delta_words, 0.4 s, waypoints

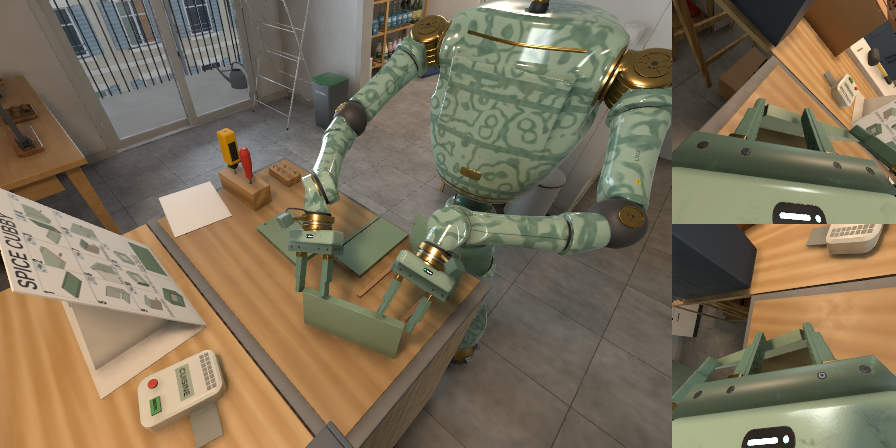R -53 557 400, -8 67 -73, -84 34 41, 52. L 114 560 332, -53 59 -61, -85 -37 39, 52. Base. Camera 704, 0 68 73, 100 1 0

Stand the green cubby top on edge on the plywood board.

R right 7 down 9 near 3 tipnear 1 ccw 1 tipright 1 close 2 L left 4 down 9 away 4 cw 1 tipleft 1 close 2 B500500500
